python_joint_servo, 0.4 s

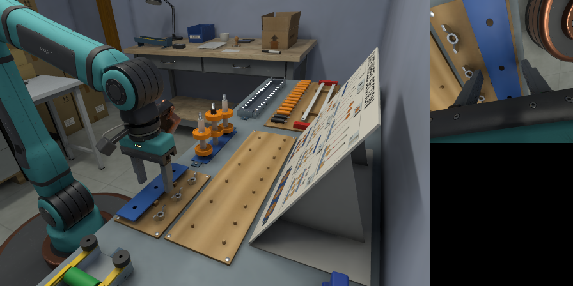R joints 4 -12 120 0 73 -93, 515 -34 31, 0 0 -100, -100 3 0, 64. Camera 869 -404 397, -41 77 -49, 90 43 -6
arm.servo_j([0.076, -0.216, 2.087, 0.003, 1.271, -1.616])
arm.gripper.move(0.064)

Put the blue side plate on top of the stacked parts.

arm.servo_j([0.075, -0.213, 2.105, 0.003, 1.248, -1.616])
